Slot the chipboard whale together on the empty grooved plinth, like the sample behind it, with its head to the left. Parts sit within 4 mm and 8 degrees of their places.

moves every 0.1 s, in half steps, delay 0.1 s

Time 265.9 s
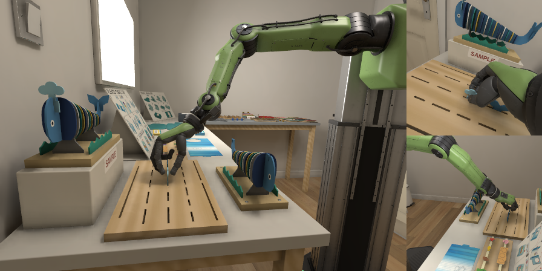C510 R478545387496593465402489484011t515534624i523560625m505560625r490540566e534448447

Rt500505500i498496499m499497500
Rt500505500m499497500
Rt501506499i500497499m499496499
Ri500497499m500496499
Rt501506498
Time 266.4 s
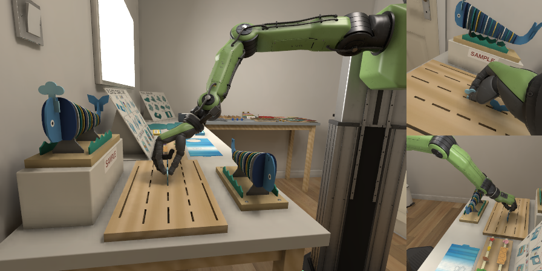C510 R478545387496593465402489484001t516540624i521556624m504556625r490540566e534448447

Rt501509497m500496498
Rm500495497
Rt500509497i499498500
hold
Rt500509497m501495498
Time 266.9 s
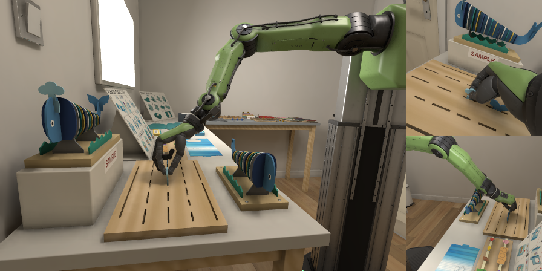C510 R478545387496593465402489484000t516541624i521556625m504554624r490540566e534448447

R500490500e500490500
R500474500e500474500
R502456500e500462500
R504446501e500456502
R504444501e500456502
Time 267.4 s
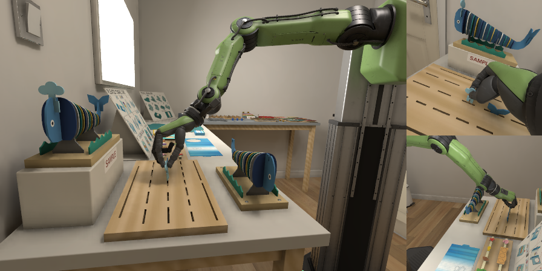C510 R478539387495593465402489484000t516542624i521557625m504554624r490540566e534444447

R502446502e500456500
R501456504e500456500
R503472505e500468500
hold
hold
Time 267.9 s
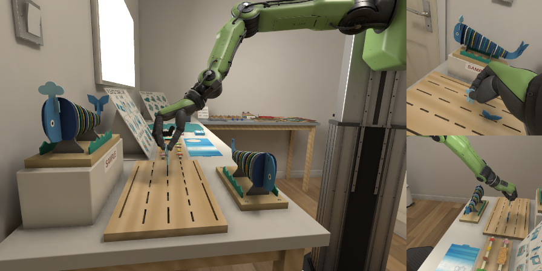C510 R478529388496593465402489484000t516542624i521557626m504554624r490540566e534432447

hold
hold
hold
R512494480500486498500
R525490462501468496500
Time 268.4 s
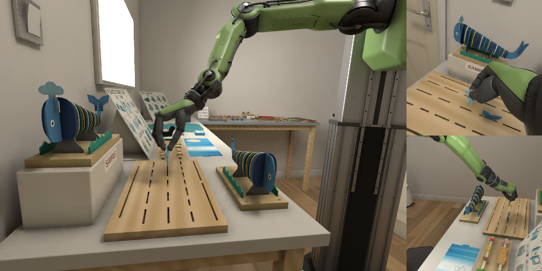C510 R478529387496594465402489483000t516542624i520557626m504554624r490540566e534432447

R537484447501452494500
R548476441499442492500
R555470440497438493500
R560466447495438495500
R564464454493438495500
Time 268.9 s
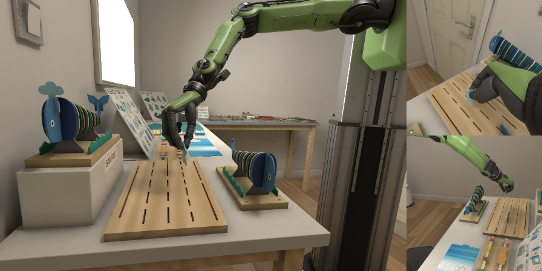C510 R491523373518593468421494439000t516542624i520557626m504554624r490540566e534432448

R567460461492438497500
R570456467490438496500
R574452472490438496500
R575448476490436496500
R578444481490436498500
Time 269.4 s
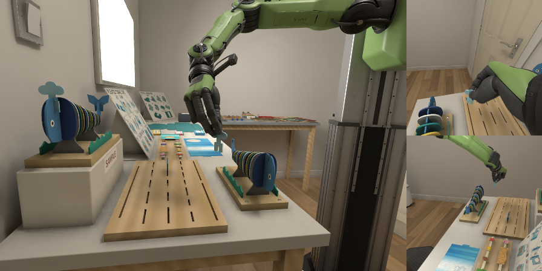C510 R510512364537590477467490406000t516542623i520557626m504554624r490540566e533429445

R579442487490438498500
R581440491490440498500
R570446493492446499500
R559454498492456499500
R543466499494470497500
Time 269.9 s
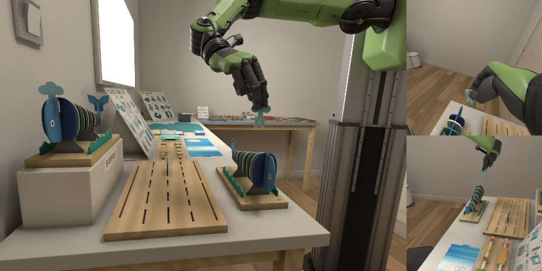C510 R530497361545589492520481404000t516542623i520557626m504554624r490540566e533420438

R526478500496482497500
R514488502498490500500
R508494501500494500500
hold
hold
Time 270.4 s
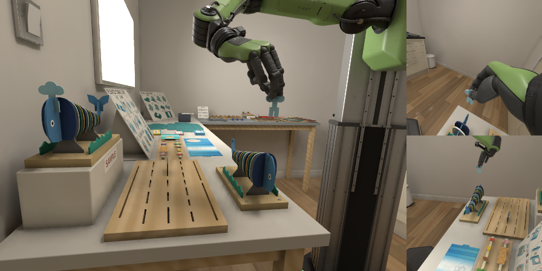C510 R535493361547588496532479408000t516542623i520557626m504554624r490540566e533417435

hold
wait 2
R502504500
R502506502
hold
R500502500
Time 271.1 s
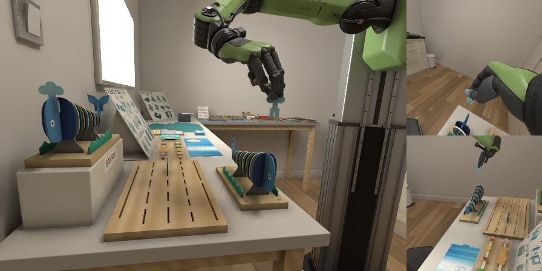C510 R536493362547588496532479408000t516542623i520557626m504554624r490540566e533417435

hold
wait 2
R500504500
R500514500e500514498
R500530498e500528498
R500544498e500540500
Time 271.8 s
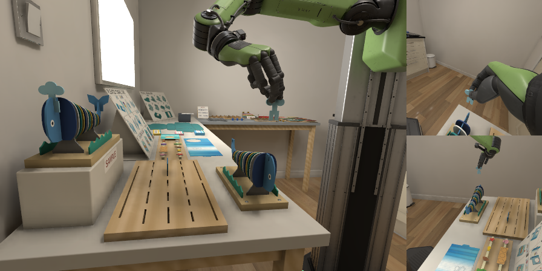C510 R536495362547588496532479408000t516542623i520557626m504554624r490540566e533419436

R500554500e500548500
R500558500e500548502
R500554498500500500500e500546500
R500548498e500544500
R498544498e500544500
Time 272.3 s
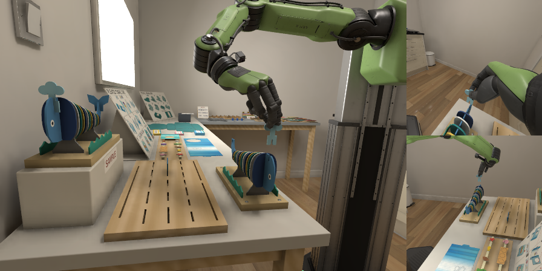C510 R536509362546589496532479407000t516542623i520557626m504554624r490540566e533432436

R498542498e500544500
R498530498e500538498
R500514498e500520498
hold
hold
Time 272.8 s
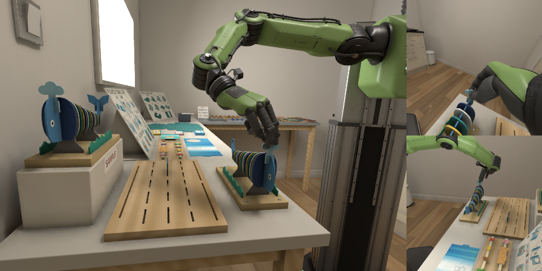C510 R535518362547588496532479408000t516542623i520557626m504554624r490540566e533442435

hold
hold
R500502500
R500506500
R500512500
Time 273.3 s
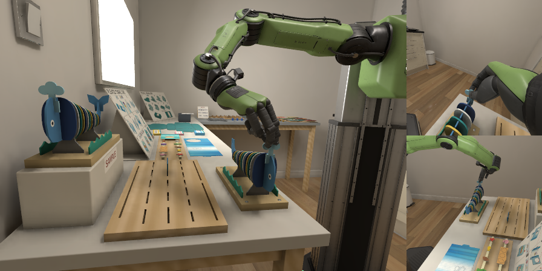C510 R536518362547588496532479408000t516542623i520557626m504554624r490540566e533441435

R500512500
hold
hold
hold
hold
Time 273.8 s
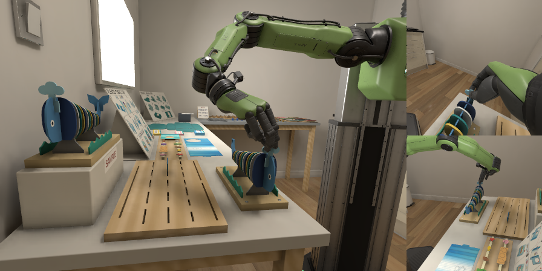C510 R536520362547588496532479408000t516542623i520557626m504554624r490540566e533443435

Rt499496500i500502500m500503500
hold
Ri500502500m501503500
Rt499495500m500503500
Rt499497501m500503500
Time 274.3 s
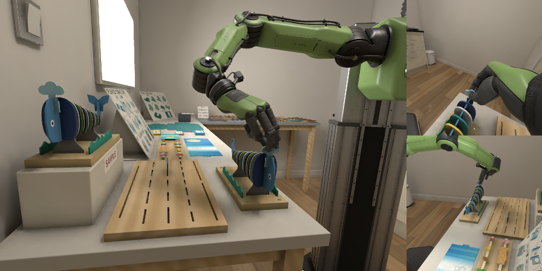C510 R536520362547588496532479408004t515539623i521559626m505556624r490540566e533443435

Rm499504501
hold
hold
hold
R500498500
R500490500e500492500
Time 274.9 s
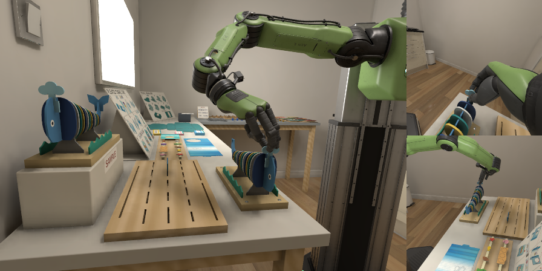C510 R536520362547588496532479408010t514535624i521560626m504561625r490540566e533443435

R500480500e500480500
R502468500e500468500
R502458500e500460500
R502450500e500454498
R502442500e500452498
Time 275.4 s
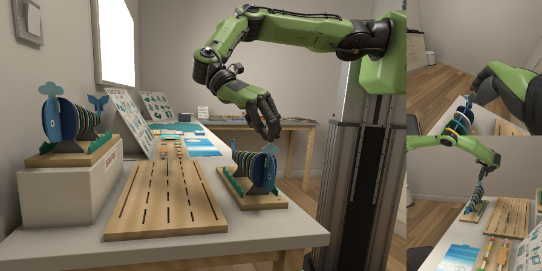C510 R536513362547588496532479408010t514535624i521560626m504561625r490540566e533437435

R502444500e500452498
R502452502e500454500
R502454502e500456500
R502454502e500456500
R502454502e500456500
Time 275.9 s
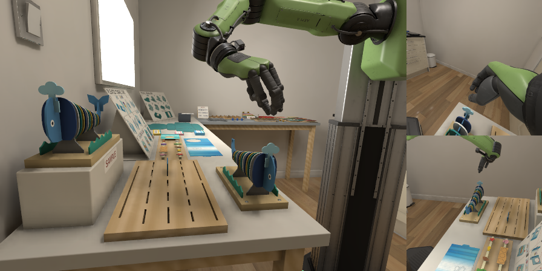C510 R536499361548588497533479408010t514535624i521560626m504561625r490540566e533424435

R502454502e500456500
R502452502e500454500
R502452502e500454500
R502452502e500454500
R502452502e500454500
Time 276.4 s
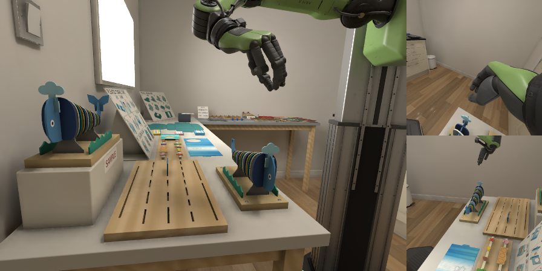C510 R536487361548588497533479408010t514535624i521560626m504561625r490540566e533412435

R502454502e500454500
R502454500e500456500
R502454500e500456500
R502456502e500456500
R502462502e500458500
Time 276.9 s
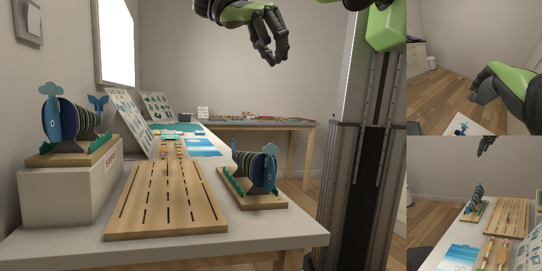C510 R535475361547588497532479408010t514535624i521560626m504561625r490540566e533399435

R502470502e500466502
R502482500e500480500
hold
hold
hold
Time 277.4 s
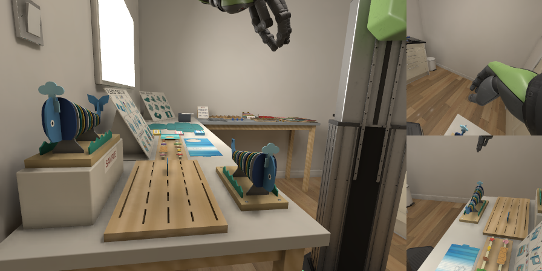C510 R536468362547588496532479408010t514535624i521560626m504561625r490540566e533392435

hold
hold
R480522511500514500500t501497500i503501500m502500500
R456550521500530498500
R433574536500546498500
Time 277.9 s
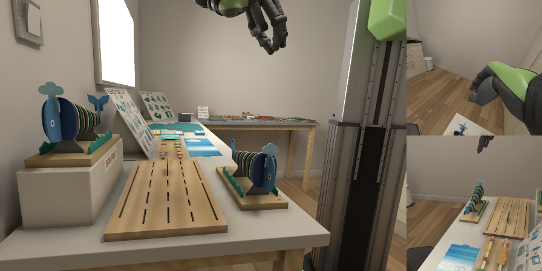C510 R533472363547588493526479406012t515534624i522560626m505561625r490540566e533393437

R421586546500554500500t500499500
R418592553500560500500
R420590556502562500500
R421588558502562502500
R423586560502564502500
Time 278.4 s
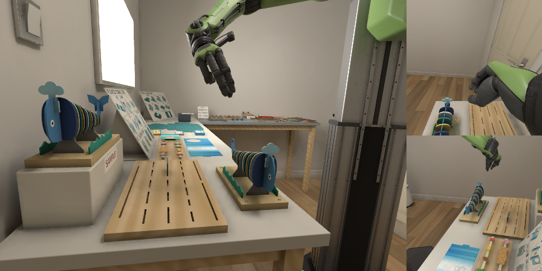C510 R512494375538588471475480405013t515533624i523561626m506561625r490540566e535412452

R425586561502564502500
R427584563502564502500
R431582561502564502500
R433578560504564503500
R436576558504564503500
